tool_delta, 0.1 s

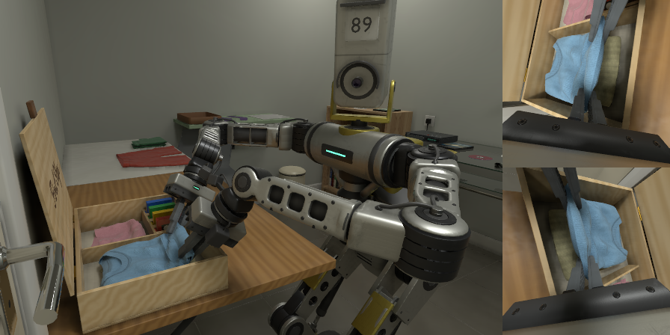R -176 346 694, -31 76 -57, -75 -56 -35, 8. L -128 347 595, -64 76 14, 75 56 35, 8. Base. Camera 423, 0 27 96, 100 -1 0

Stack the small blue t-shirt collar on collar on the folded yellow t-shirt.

R501498499500500500497 L499502499501500500497
